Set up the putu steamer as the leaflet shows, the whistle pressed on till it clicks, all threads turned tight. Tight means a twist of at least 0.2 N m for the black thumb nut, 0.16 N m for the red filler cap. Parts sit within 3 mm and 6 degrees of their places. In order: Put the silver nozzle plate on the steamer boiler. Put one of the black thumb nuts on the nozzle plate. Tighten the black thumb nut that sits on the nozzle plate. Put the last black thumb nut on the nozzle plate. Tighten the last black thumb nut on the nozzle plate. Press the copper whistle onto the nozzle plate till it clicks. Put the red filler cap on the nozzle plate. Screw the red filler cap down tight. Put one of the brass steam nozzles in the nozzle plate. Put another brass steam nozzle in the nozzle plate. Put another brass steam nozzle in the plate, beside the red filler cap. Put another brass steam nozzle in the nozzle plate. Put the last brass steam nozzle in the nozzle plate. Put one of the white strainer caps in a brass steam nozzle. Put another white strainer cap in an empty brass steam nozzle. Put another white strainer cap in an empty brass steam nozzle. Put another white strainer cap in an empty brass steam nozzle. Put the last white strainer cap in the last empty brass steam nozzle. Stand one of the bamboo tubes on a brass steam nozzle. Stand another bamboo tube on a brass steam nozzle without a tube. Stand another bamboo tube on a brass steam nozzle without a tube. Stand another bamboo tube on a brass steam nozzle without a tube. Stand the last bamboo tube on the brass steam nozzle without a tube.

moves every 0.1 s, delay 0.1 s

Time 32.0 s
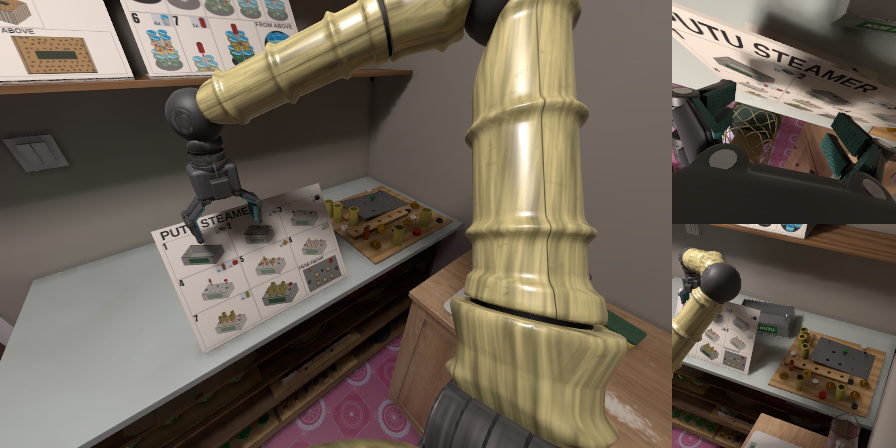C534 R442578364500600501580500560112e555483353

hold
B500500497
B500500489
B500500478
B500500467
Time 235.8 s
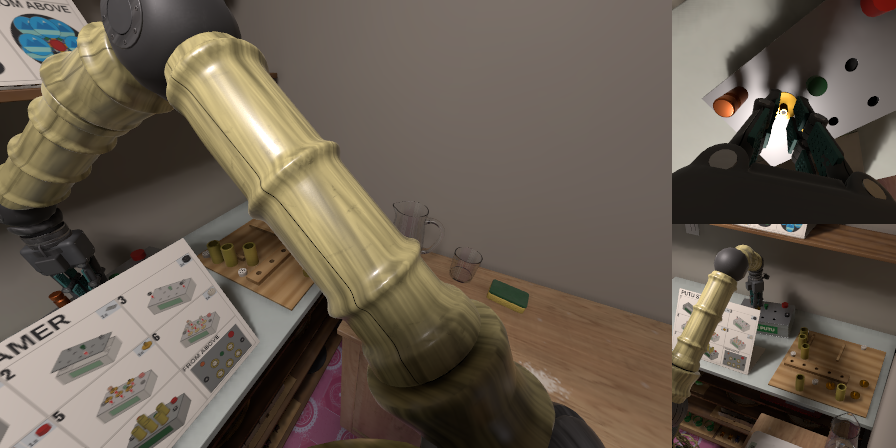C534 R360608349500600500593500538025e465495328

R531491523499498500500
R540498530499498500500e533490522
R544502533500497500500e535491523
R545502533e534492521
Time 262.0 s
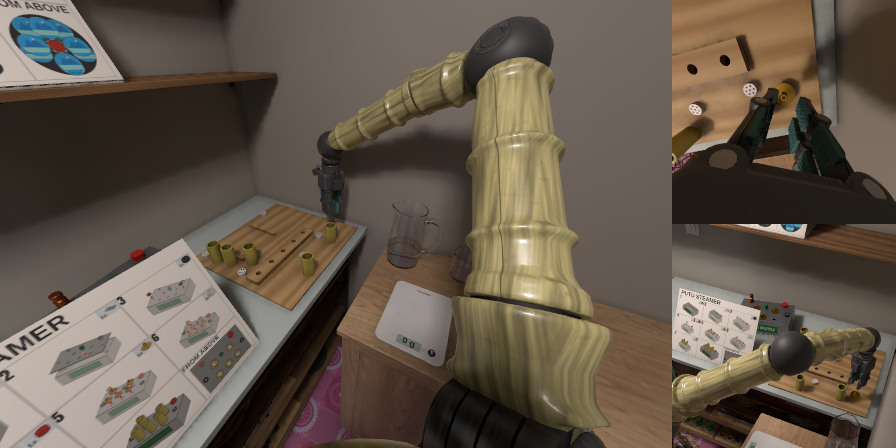C534 R497615447500600500585501553026e568502368

hold
hold
hold
hold
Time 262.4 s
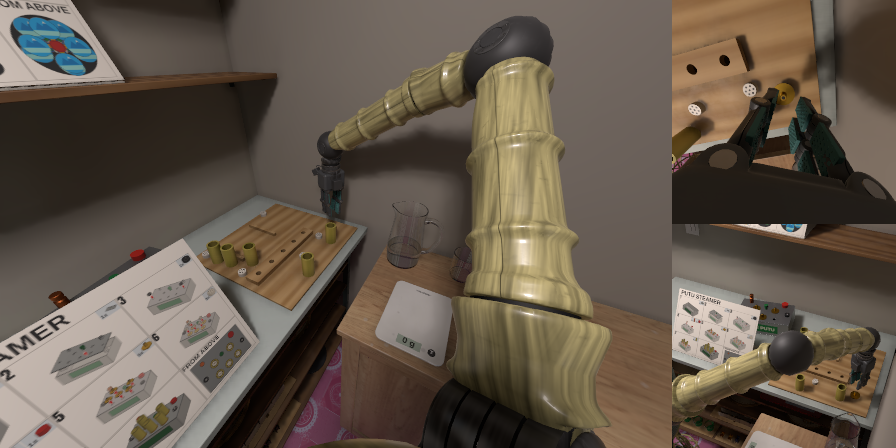C534 R497615447500600500585500553026e568502368

R499499499
hold
R499500499
R498499499
hold
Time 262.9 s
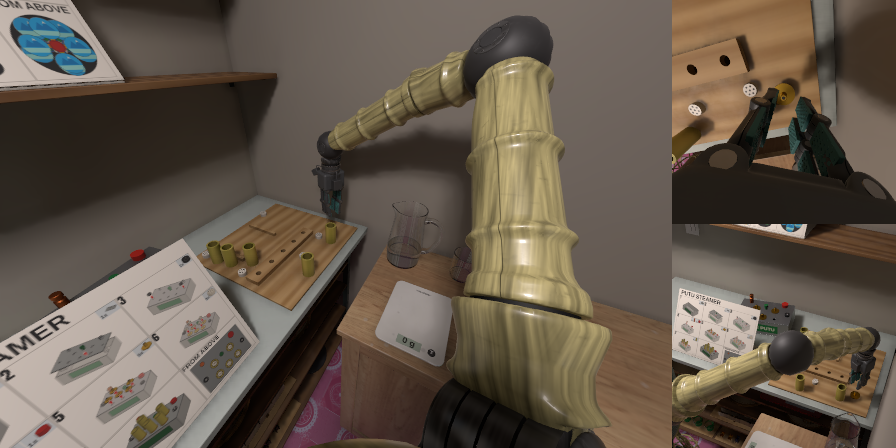C534 R497615447500600500585500553026e568502368

hold
hold
R500511499
R500523498
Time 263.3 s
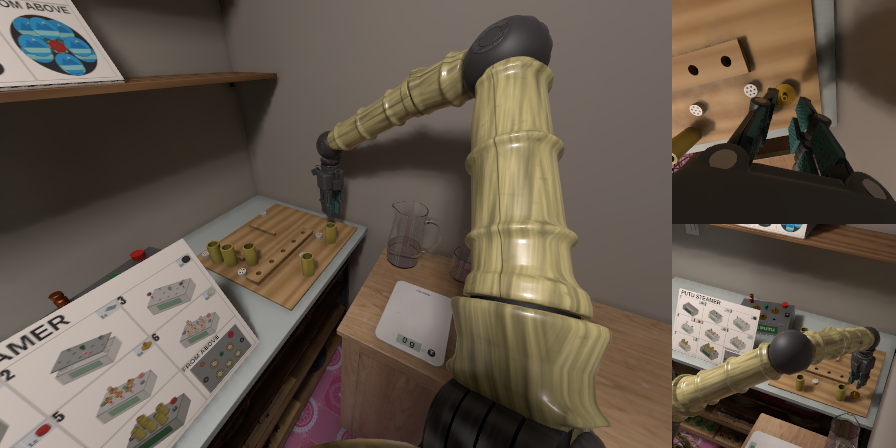C534 R496615447500600500585500553026e568502368

R500530499e497513510
R500530499
R501524499
R500516499
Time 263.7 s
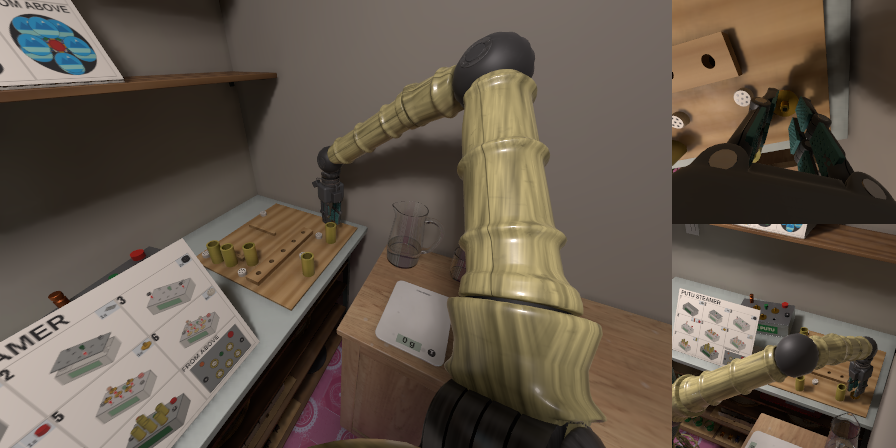C534 R497628447500600500585500553026e566506371

R499508499500500500500
hold
hold
R500499499500500500474
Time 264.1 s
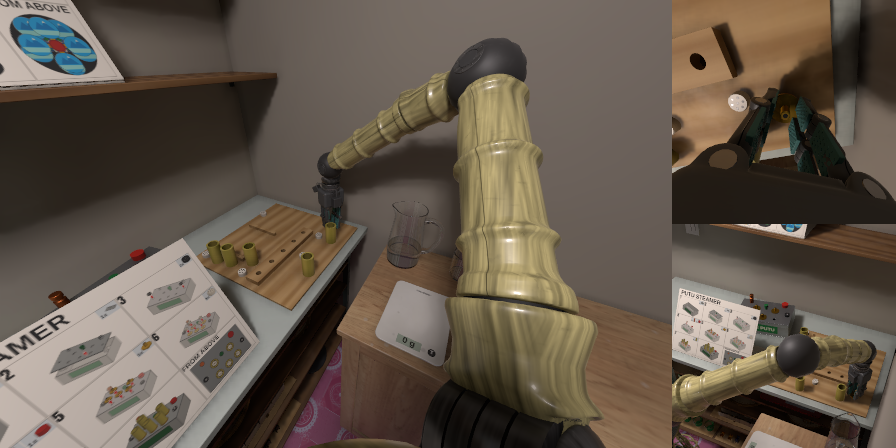C534 R497631447500600500585500553026e565508373

hold
hold
hold
hold
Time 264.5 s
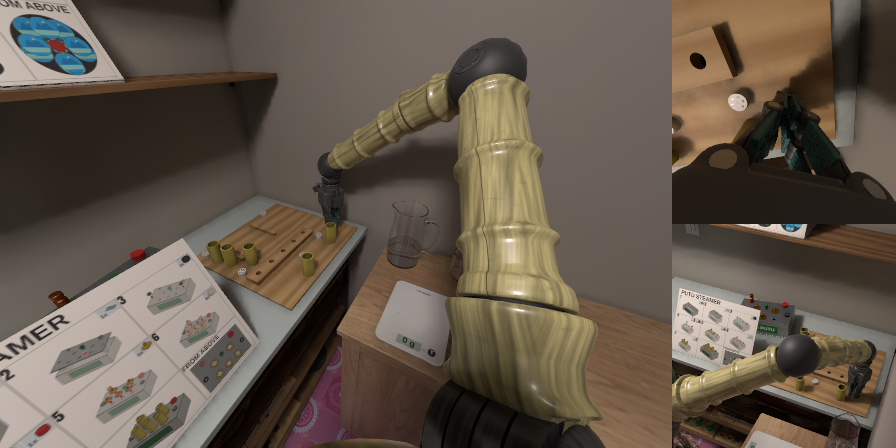C534 R497631447500600500585500553005e565508373

hold
R499488500
R499475500
R498462498e507487489
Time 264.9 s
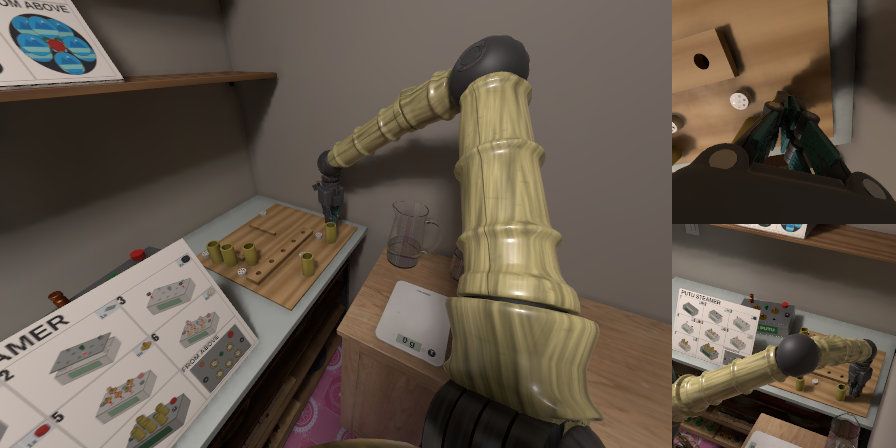C534 R497626447500600500585500553004e565506371

R495456496e507485487
R485457490500499500500
R473464482
R463477475500498499500
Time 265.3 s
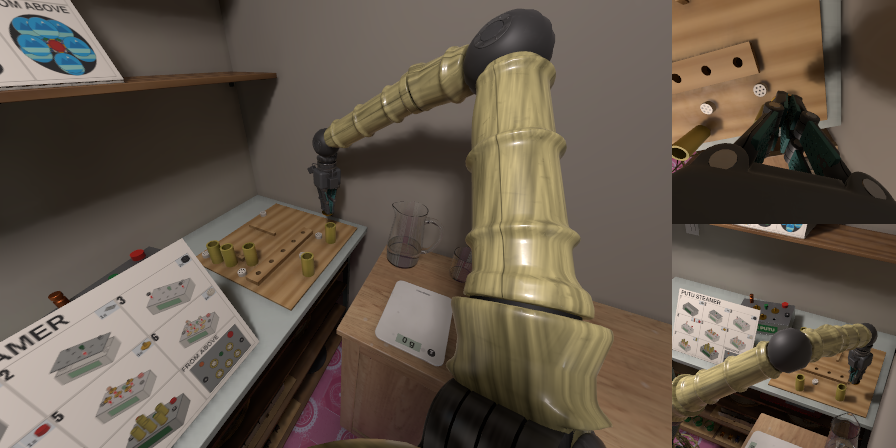C534 R492610444499600500584500554004e567500367

R458489471e477488494
R456496470499498500500
R456499471499498501500
R456499470500498501500
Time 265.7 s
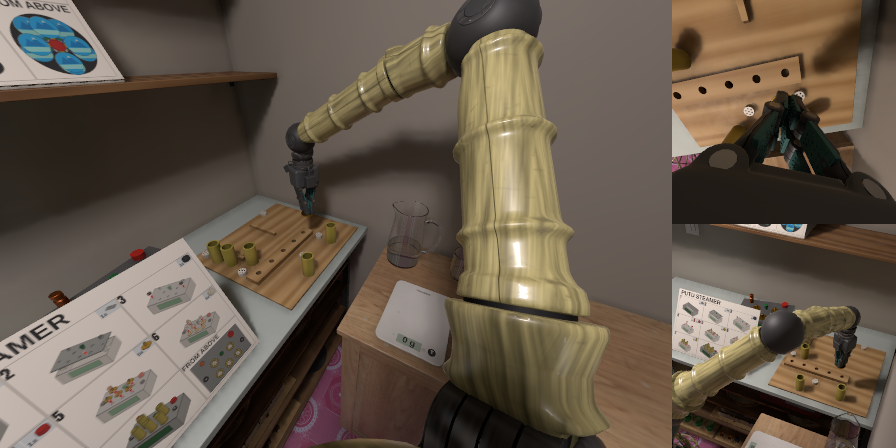C534 R474605431501600500583500556004e557494363

R455499468500498500500e472493496
R455499469500498500500
R456500470500498501500
R456499470499498501500
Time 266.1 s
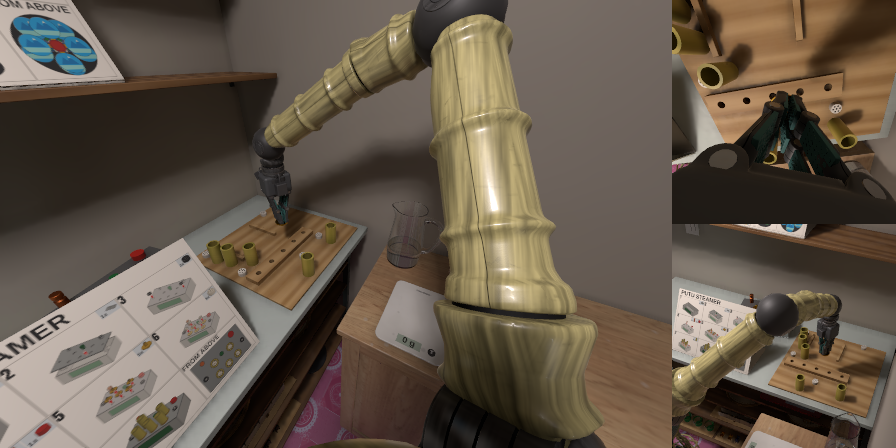C534 R454605418501600500581499559004e543490361

R456498469499498501500e470497495
R456499470500498500500e470498495
R456500471500498500500
R456499470500498501500
